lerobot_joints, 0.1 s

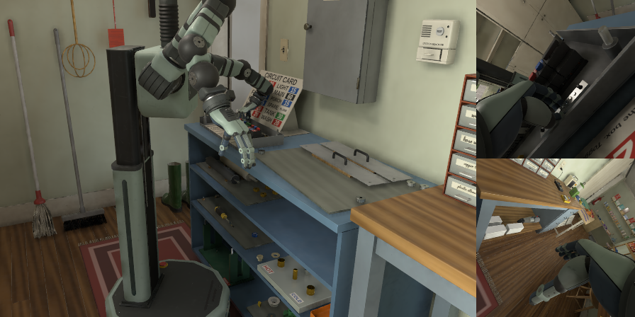R joints 140 5 -78 121 -49 3 -4, 343 -537 247, 0 0 -100, 77 -64 0, 81, tips 13 -10 103, 18 89 104, 3 90 105, -11 90 102. L joints 83 49 -7 33 48 -91 109, 260 617 22, -1 -6 -100, 86 51 -4, 9, tips 12 -26 105, 20 -48 105, 6 -48 106, -8 -36 47. Torso joints 755. Base. Camera 438 -1436 566, -9 94 -33, 99 10 1
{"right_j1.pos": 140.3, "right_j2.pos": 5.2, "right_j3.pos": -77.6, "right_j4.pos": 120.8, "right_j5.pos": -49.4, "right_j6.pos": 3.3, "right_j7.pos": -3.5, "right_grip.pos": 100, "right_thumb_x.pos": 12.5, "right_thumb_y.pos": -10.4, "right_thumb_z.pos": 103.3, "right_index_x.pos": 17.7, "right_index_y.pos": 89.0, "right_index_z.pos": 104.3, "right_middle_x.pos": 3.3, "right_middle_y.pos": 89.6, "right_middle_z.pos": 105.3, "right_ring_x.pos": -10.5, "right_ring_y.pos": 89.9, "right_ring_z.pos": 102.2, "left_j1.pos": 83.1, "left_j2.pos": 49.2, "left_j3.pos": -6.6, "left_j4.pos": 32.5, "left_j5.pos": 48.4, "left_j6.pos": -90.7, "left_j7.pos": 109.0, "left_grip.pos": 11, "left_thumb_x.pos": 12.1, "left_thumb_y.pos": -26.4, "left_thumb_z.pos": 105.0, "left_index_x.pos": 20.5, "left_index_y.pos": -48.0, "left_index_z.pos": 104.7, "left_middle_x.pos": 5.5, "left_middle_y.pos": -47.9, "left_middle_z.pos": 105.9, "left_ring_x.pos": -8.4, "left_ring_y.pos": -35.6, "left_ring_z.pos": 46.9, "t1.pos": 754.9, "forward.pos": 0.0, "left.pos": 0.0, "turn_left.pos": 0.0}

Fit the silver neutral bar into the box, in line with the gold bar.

{"right_j1.pos": 140.4, "right_j2.pos": 5.1, "right_j3.pos": -77.7, "right_j4.pos": 120.8, "right_j5.pos": -49.4, "right_j6.pos": 3.3, "right_j7.pos": -3.5, "right_grip.pos": 100, "right_thumb_x.pos": 12.5, "right_thumb_y.pos": -10.3, "right_thumb_z.pos": 103.3, "right_index_x.pos": 17.8, "right_index_y.pos": 89.0, "right_index_z.pos": 104.3, "right_middle_x.pos": 3.3, "right_middle_y.pos": 89.6, "right_middle_z.pos": 105.3, "right_ring_x.pos": -10.6, "right_ring_y.pos": 89.9, "right_ring_z.pos": 102.2, "left_j1.pos": 83.2, "left_j2.pos": 49.2, "left_j3.pos": -6.6, "left_j4.pos": 32.9, "left_j5.pos": 48.7, "left_j6.pos": -90.5, "left_j7.pos": 108.7, "left_grip.pos": 0, "left_thumb_x.pos": 14.3, "left_thumb_y.pos": -42.7, "left_thumb_z.pos": 99.9, "left_index_x.pos": 19.1, "left_index_y.pos": -41.9, "left_index_z.pos": 102.5, "left_middle_x.pos": 4.8, "left_middle_y.pos": -39.5, "left_middle_z.pos": 101.9, "left_ring_x.pos": -8.4, "left_ring_y.pos": -35.7, "left_ring_z.pos": 46.8, "t1.pos": 754.9, "forward.pos": 0.1, "left.pos": 0.1, "turn_left.pos": 0.0}
